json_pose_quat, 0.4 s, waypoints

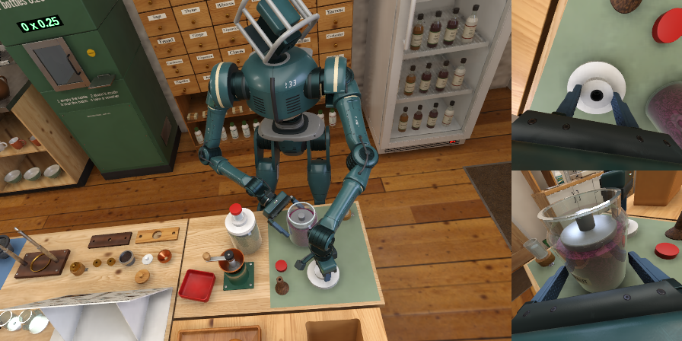R 441 90 54, 46 81 -37, 87 -50 0, 110. L 605 199 34, -1 -1 -100, -87 -50 1, 55. Base. Camera 1124 272 1116, -64 -27 -72, -21 96 -17
{"right": {"position": [0.441, 0.090, 0.054], "rotation": [0.281, -0.716, -0.414, -0.486], "gripper": 0.110}, "left": {"position": [0.605, 0.199, 0.034], "rotation": [0.005, 0.866, -0.501, -0.001], "gripper": 0.055}, "base": [0.000, 0.000, 0.000]}

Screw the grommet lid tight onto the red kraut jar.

{"right": {"position": [0.441, 0.089, 0.054], "rotation": [0.280, -0.716, -0.414, -0.487], "gripper": 0.090}, "left": {"position": [0.605, 0.199, 0.033], "rotation": [0.005, 0.866, -0.500, 0.000], "gripper": 0.045}}
